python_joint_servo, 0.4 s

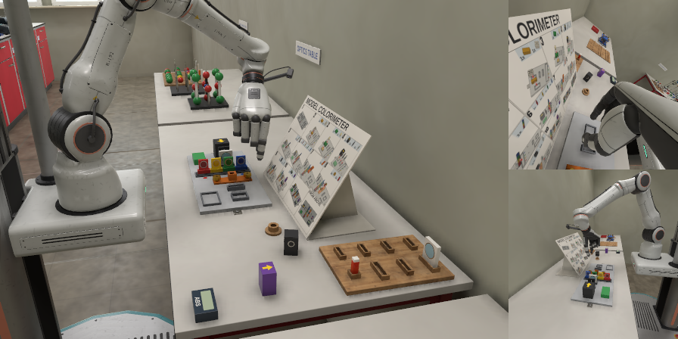R joints -28 22 100 -58 102 107, 525 119 145, -1 1 -100, -22 -98 -1, 20, tips 21 37 177, 21 95 178, 9 62 106, -14 57 94, -30 55 85. Torso joints 471. Base. Camera 245 -1022 592, 21 89 -40, 97 -23 -1
arm.servo_j([-0.483, 0.387, 1.746, -1.019, 1.782, 1.873])
arm.gripper.move(0.020)
arm.move_thumb(0.021, 0.037, 0.177)
arm.move_index(0.021, 0.095, 0.178)
arm.move_middle(0.009, 0.062, 0.106)
arm.move_ring(-0.014, 0.057, 0.094)
arm.move_little(-0.030, 0.055, 0.085)
torso.move(0.471)
base.move(0.000, 0.000, 0.000)

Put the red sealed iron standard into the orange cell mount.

arm.servo_j([-0.301, 0.305, 1.815, -1.074, 1.674, 1.752])
arm.move_index(0.021, 0.096, 0.178)
arm.move_middle(0.009, 0.061, 0.106)
arm.move_ring(-0.014, 0.058, 0.093)
arm.move_little(-0.029, 0.055, 0.085)
